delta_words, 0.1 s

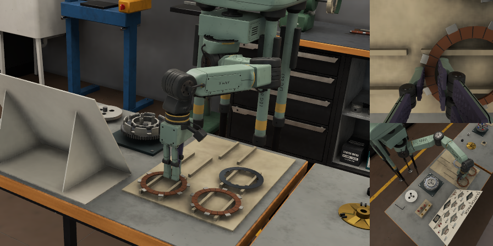R 6 630 1182, 0 100 0, -51 0 -86, 18. Base. Camera 655, 2 38 92, 100 -5 0

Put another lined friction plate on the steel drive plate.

R up 4 close 18
